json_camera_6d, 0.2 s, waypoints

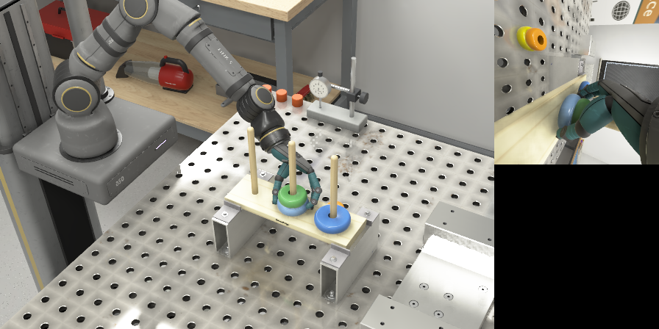R 95 75 1453, -15 99 -7, 96 12 -25, 59, tips 13 2 105, 18 74 105, 4 72 106. Base. Camera 1114, -6 -77 -63
{"arm": {"position": [0.095, 0.075, 1.453], "rotation": [0.242, 0.106, 0.965, 0.959, 0.125, -0.254], "gripper": 0.059, "thumb": [0.013, 0.002, 0.105], "index": [0.018, 0.074, 0.105], "middle": [0.004, 0.072, 0.106]}, "base": [0.000, 0.000, 0.000]}

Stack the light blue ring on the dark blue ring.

{"arm": {"position": [0.094, 0.075, 1.453], "rotation": [0.242, 0.106, 0.965, 0.959, 0.125, -0.254], "gripper": 0.043, "thumb": [0.014, 0.024, 0.103], "index": [0.018, 0.063, 0.105], "middle": [0.004, 0.069, 0.105]}, "base": [0.000, 0.000, 0.000]}
